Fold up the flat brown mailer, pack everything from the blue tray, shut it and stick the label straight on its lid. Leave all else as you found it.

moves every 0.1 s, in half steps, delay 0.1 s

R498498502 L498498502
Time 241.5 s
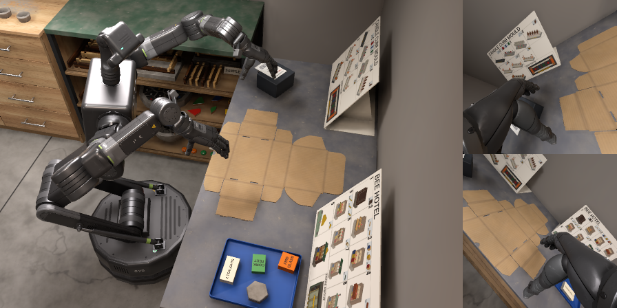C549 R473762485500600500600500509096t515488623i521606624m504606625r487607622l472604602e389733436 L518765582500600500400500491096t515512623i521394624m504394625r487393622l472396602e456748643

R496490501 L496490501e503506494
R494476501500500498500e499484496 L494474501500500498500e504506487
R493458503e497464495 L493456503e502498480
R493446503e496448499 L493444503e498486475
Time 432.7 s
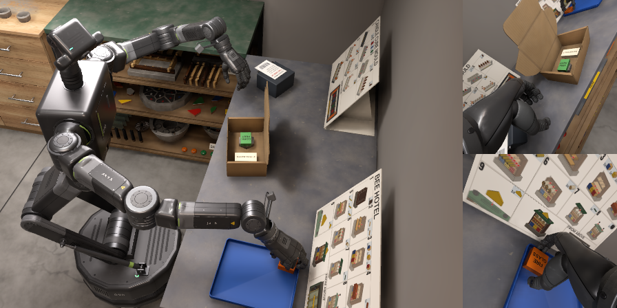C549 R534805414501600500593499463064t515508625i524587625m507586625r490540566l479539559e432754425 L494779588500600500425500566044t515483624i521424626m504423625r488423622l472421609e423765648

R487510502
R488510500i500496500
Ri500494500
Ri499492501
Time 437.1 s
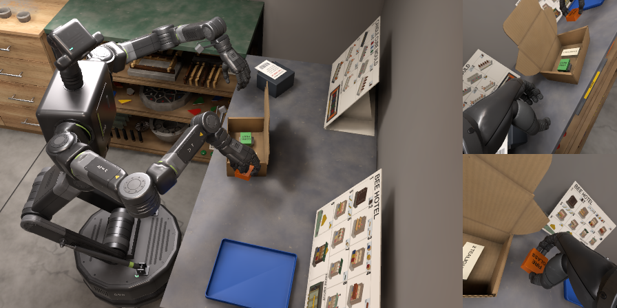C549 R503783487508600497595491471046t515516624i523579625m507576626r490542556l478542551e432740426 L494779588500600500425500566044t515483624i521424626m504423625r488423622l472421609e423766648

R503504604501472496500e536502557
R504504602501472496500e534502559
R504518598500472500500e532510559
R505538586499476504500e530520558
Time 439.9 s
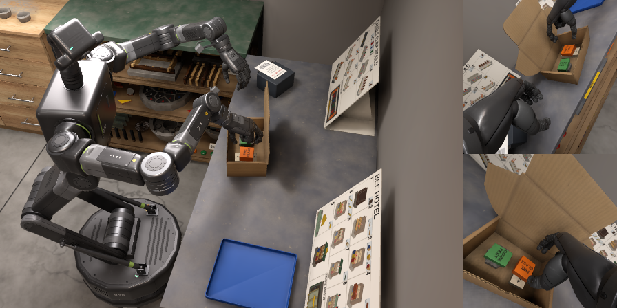C549 R505785519512599500599488500060t515509625i523584625m507584625r490540566l478539559e443741446 L494779588500600500425500566044t515483624i521424626m504423625r488423622l472421609e423766648

hold
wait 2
R498498498
R499498496
hold
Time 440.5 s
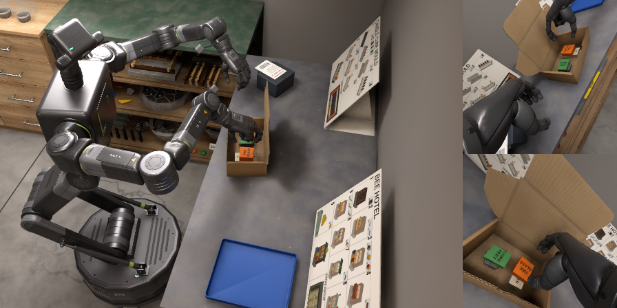C549 R505784519513599500599487500060t515509625i523584625m507584625r490540566l478539559e443740445 L494779588500600500425500566044t515483624i521424626m504423625r488423622l472421609e423766648

R497498495
hold
hold
R482462507507500497500t500502500i500497500m500497500 L504502480491484502500
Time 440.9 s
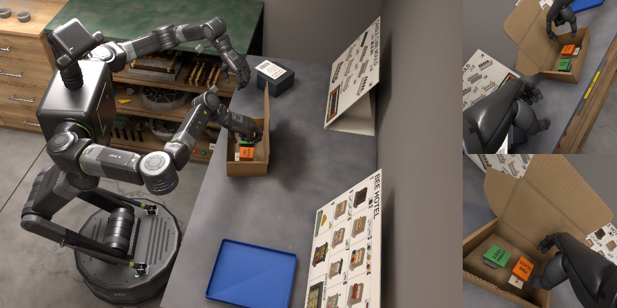C549 R505784519513599500599487500060t515509625i523584625m507584625r490540566l478539559e443740445 L494779588500600500425500566044t515483624i521424626m504423625r488423622l472421609e423766648

R468424519514498492500t500508500i500491500m500492500 L509506461483470505500
R459402523518496491500t500511500i500488500m500488500 L509508451479462504500
R462406521518496491500t500511500i500489500m500490500e488466488 L507508450479462504500
R476404518519496487500t500504500i500495500m500495500e487464492 L509508453479462506500
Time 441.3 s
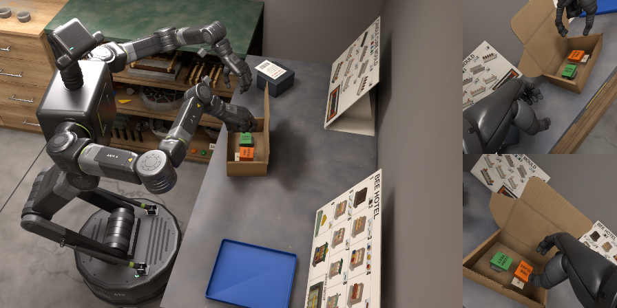C549 R500772522517598508599483500046t515515625i523576625m507576625r490540566l478539559e441736443 L496780582498599490415504552044t515483624i521424626m504423625r488423622l472421609e425768647

R497404516519496485500t500503500i500498500m500498500 L509510453479462506500
R523408506518496481500m500499500 L509510453479462504500
R545416500514496478500t500506499i500497500m500496499r500500499l501501499 L506510454481462505500
R558420496513496476500t500502500i501500500m500499500r500500501l501500500 L504510454480462507500
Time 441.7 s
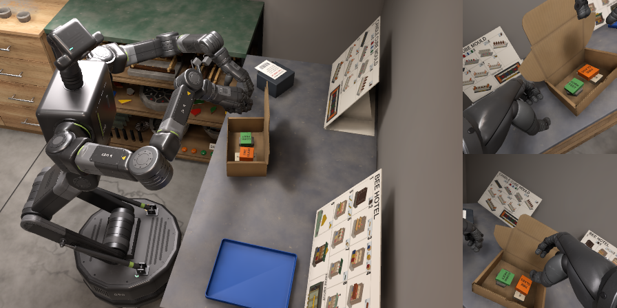C549 R500752526527594521596473500035t515521625i523571625m507571625r490540566l478539559e439730442 L498783571500597474404506526044t515483624i521424626m504423625r488423622l472421609e427771643

R566428496512496478500e499492504 L502514454479462506500
R578454496511496484500i500501500r500500501l500500501 L502526456481468505500
R582480497506498491500m500501500 L502536458485474503500
R557496498 L501538472
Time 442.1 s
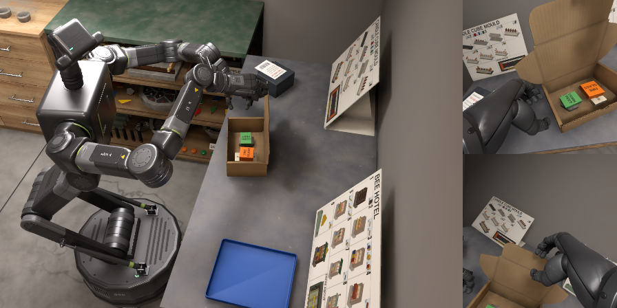C549 R514738526539587529591459500032t515523625i524571625m507570625r490540566l479539559e439729443 L500786561504592461400504499044t515483624i521424626m504423625r488423622l472421609e430776638

L498532487498494502500
L494520497
R496498497 L494518497502500500500t499499501
hold
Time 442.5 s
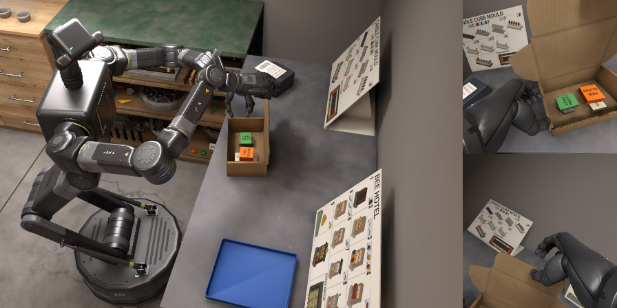C549 R521737526540586530591458500032t515523625i523570625m507570625r490540566l479539560e441731446 L500791558506590457400502491043t517482623i521424626m504423625r488423622l472421609e430780636

Lt497502501
hold
Lt496502501
hold
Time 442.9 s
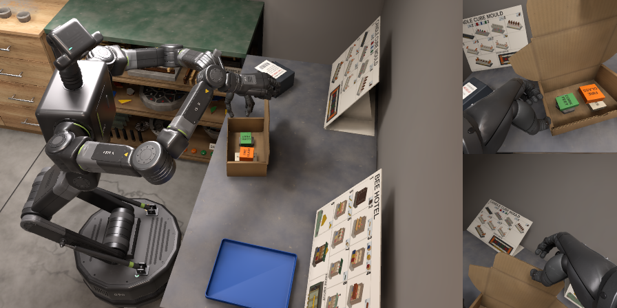C549 R522738526540586530591458500032t515523625i523570625m507570625r490540566l479539560e441731446 L500791558506590457400502492043t517482624i521424626m504423625r488423622l472421609e430780636

R500498498 Lt495501501
Lt495502501
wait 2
R503518496t500505500i500496500m500495500 Lt495502500
R505538495501500504500
R507548495501500506500i500496500 Lt494503500
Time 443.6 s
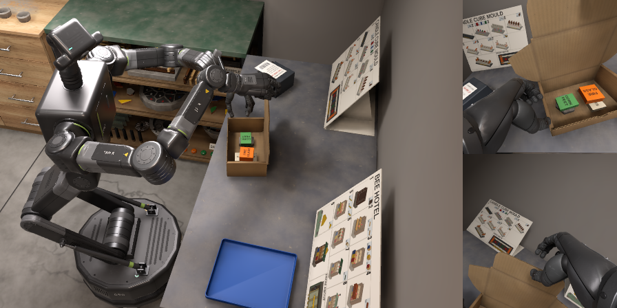C549 R522739526541586530591458499031t515524625i523570625m507569625r490540566l479539560e441731446 L500790558506590457400502492043t516482625i521424626m504423625r488423622l472421609e430780636

R505542495501500506500t500507498i500497499m499498499r500500499e503516496
R503528496t500502500i500499500m500498500e500504498
Rt500504500i500496500m500496500e498498498 L497520495
Ri500497501 Lt494503500
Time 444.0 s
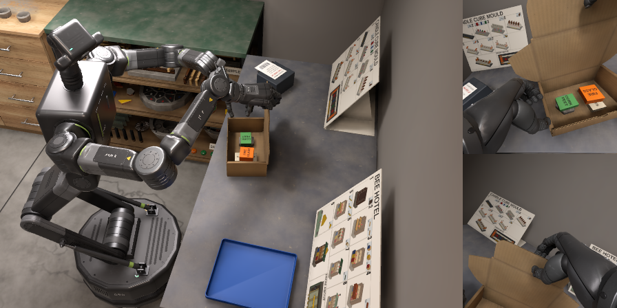C549 R523748526537588530592462499019t515531624i523565625m506565625r490540566l479539560e442735445 L500790558506590457400502492043t516482625i521424626m504423625r488423622l472421609e430780636

Rt500504500i500496500m500495500
Rt500504500i500495500m500495500
Rt500504500i500495500m500495500
Rt500504500i500495500m500495500
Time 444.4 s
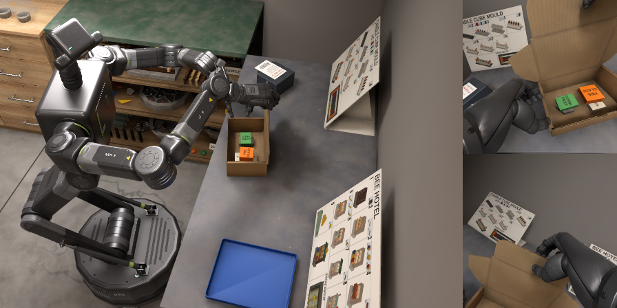C549 R523748526537588531592461499010t515535624i524560625m506558625r490540566l479539560e442735445 L500790558506590457400502492044t515482625i521424626m504423625r488423622l472421609e430779636

Rt499504500i500495500m500495500 Lt494503500
Rt499505500i500495500m500495500
Rt500505500i500495500m500496500
Rt501506498i499497499m500497499
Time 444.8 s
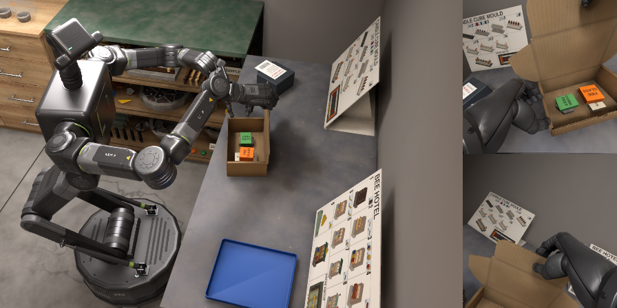C549 R523748526537588531592461499002t515538625i524556626m507554625r490540566l479539560e442735445 L500790558506590457400502492044t515482625i521424626m504423625r488423622l472421609e430779636

Rt502518492i498491496m499492495r500500498l500500498
Rt504529485i497486493m498488492r500500497l501500497
Rt504531484i497485493m498486492 Lt493504499
Ri496485493r500500497l501501497
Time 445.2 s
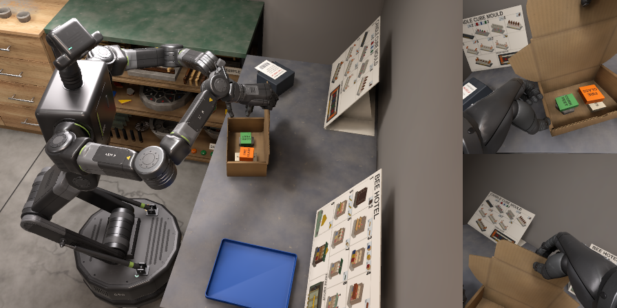C549 R523748526537588531592462499000t515540624i524554625m505552625r490540564l479539558e442735445 L500790558506590457400502492044t515482624i521424626m504423625r488423622l472421609e430779636

Rr500500497
Rl500500498
Rm496486492r500500497l500500498
Lt493503501
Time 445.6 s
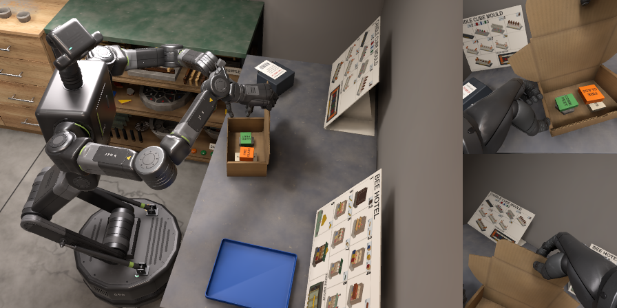C549 R523748526537588530592462499000t516540624i522554625m509552625r490540561l479540555e442735445 L500790558506590457400502492044t515483623i521424626m504423625r488423622l472421609e430780636

Rr500501497l500501498
hold
R498498498501500496500
R494498497499500484500t503529486r500501499l500501498
R488500498500500469500
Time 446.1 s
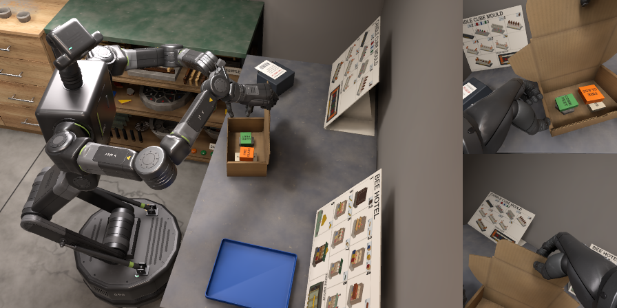C549 R523748526537588531592461499000t516541623i522554625m507552625r490541557l479541552e442735445 L500790558506590457400502492044t515483624i521424626m504423625r488423622l472421609e430779636

R482502497499500461500
R480504496499500459500m498486491r499501499
R482506499502500458500
R482508499501500460500
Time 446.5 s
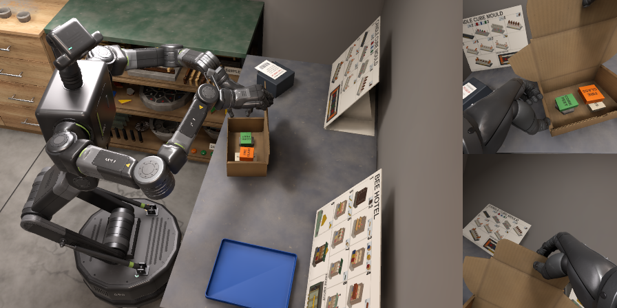C549 R521748526558576530580439500000t516540624i522554625m507552625r490542557l478542551e440741440 L500790558506590457400502492044t515482624i521424626m504423625r488423622l472421609e430780636

R482510499499500459500e495548483
R482512497500500457500e496550489
R484514497500500457500t502529486i498483493r500501500
R484516497500502457500
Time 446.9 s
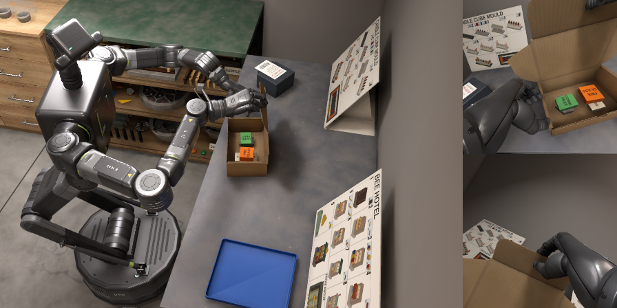C549 R517749526577556530559419500000t516540624i522555625m506552625r490542556l478542551e439751436 L500790558506590457400502492043t515482624i521424626m504423625r488423622l472421609e430780636

R486520497500502457500
R484524497501500462500t501522491i500485494m499489494e492556499
R468530496500500478500t500508497i501495498m500496498e489538494
R452538497501502496500t500499500i501500500m500500499e488528490 Lt493505500
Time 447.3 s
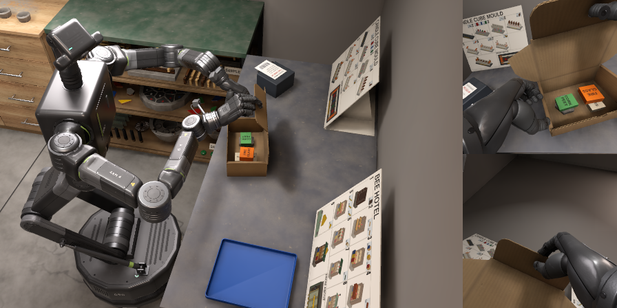C549 R514752526590532531534406500000t515541624i520555625m506552625r490543556l478542551e438762435 L500790558506590457400502491043t515482624i521424626m504423625r488423622l472421609e430780636

R450546497501502506500t500498500i500501500m500500499e490522490
R458550498500500510500t500496501i499501500m500500499
R468554498497500514500t500496501i499501500m500499499
R476558498497500514500t500493500i499503499m499502498r500499501l500499501
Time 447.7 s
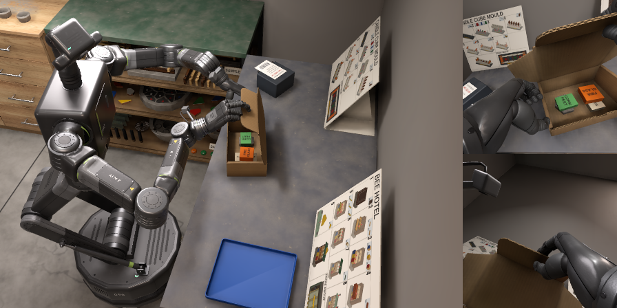C549 R502759526590532531533406499006t515539624i520560626m507559627r490543556l478542551e435768433 L500790558506590457400503491043t515481624i521424626m504423625r488423622l472421609e430780636

R486556499499500514500t500489500i501509498m499507498r500500503 Lt494506501
R496552499499502514500i502510498m499507498r500499504l500499504 Lt494507501
R507546497499502514500r500499503
R514540499499500514500i504503499r500497504l501499506e502502502
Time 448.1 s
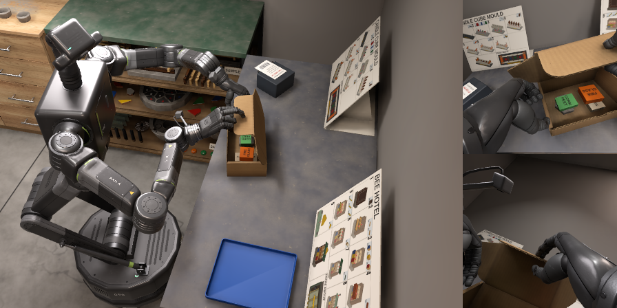C549 R498766526588537531539408499025t515530624i521568625m507571626r490542559l478540552e434771432 L500790558506590457400503491043t515481625i521424626m504423625r488423622l472421609e430780636

R518532499500500512500i503498501m499492498r500498504
R517520497499500514500i501496501m499489498l501499504 Lt494508500
R508492491498502532500i500495501m499488497r500500502
R500460488498502553500m499488497r500500502e510426490
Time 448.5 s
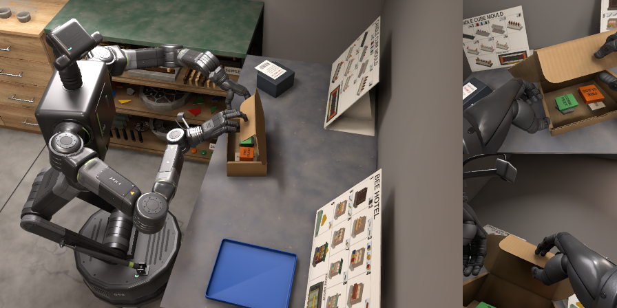C549 R500771525584545531548412499028t515527624i524568625m506572625r490540564l479539559e435769432 L500790558506590457400503491043t515482625i521424626m504423625r488423622l472421609e430780636

R496442491500500565500m499491498l500500501e512402492
R497442495500500565500e511400504 Lt494507499
R502444498500500565500m500497501
R509444496501500563500t500498500i500502500m500502501 L496516497
